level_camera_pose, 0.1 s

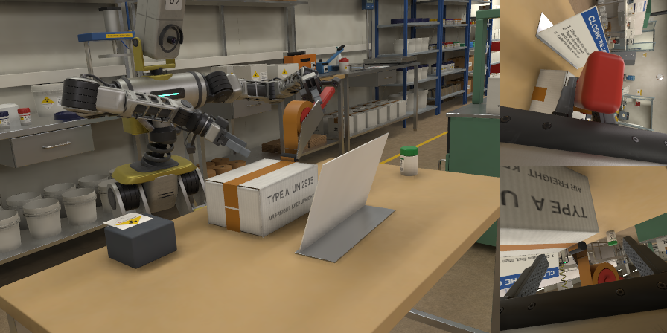R -39 287 1368, 82 57 8, -10 0 100, 110. L 204 192 1472, 7 38 -92, -31 -87 -38, 22. Base. Camera 455, -2 24 97, 100 7 0
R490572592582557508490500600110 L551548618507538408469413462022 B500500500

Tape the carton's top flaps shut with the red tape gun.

L554550621506536407470412464001
